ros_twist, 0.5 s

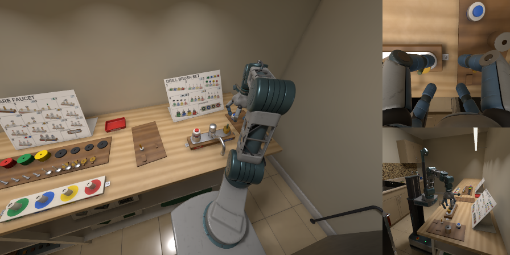R 508 -289 155, 1 -1 -100, -70 -72 0, 63, tips 0 -41 157, 41 0 157, 0 41 157, -41 0 157. Base. Head -16 47. Camera 16 141 684, 65 -19 -73, -28 -96 0

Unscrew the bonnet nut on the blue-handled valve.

twist: {linear: {x: -0.032, y: 0.108, z: -0.077}, angular: {x: 0.00, y: 0.00, z: 0.00}}
gripper: {position: 0.063}
thumb: {thumb_x: 0.000, thumb_y: 0.000, thumb_z: 0.000}
index: {index_x: 0.000, index_y: 0.000, index_z: 0.000}
middle: {middle_x: 0.000, middle_y: 0.000, middle_z: 0.000}
ring: {ring_x: 0.000, ring_y: 0.000, ring_z: 0.000}
cmd_vel: {linear: {x: 0.000, y: 0.000}, angular: {z: 0.000}}
head: {pan: 0.00, tilt: 0.00}
